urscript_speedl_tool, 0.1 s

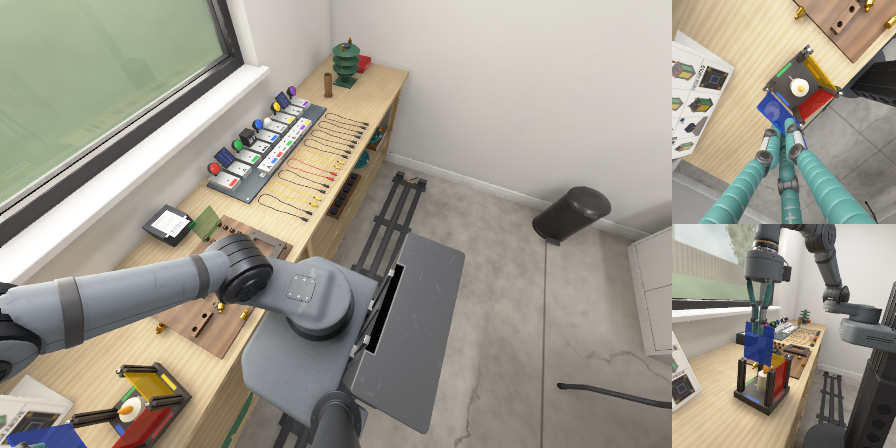R -540 578 -122, 0 100 0, 56 0 83, 7. Base. Camera 839, 0 85 53, 100 0 0

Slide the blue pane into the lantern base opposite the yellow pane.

speedl(in_tool([-0.005, -0.003, 0.043, 0.00, 0.00, 0.00]), a=5)
rq_move(254)
set_base([0.000, 0.000, 0.00])
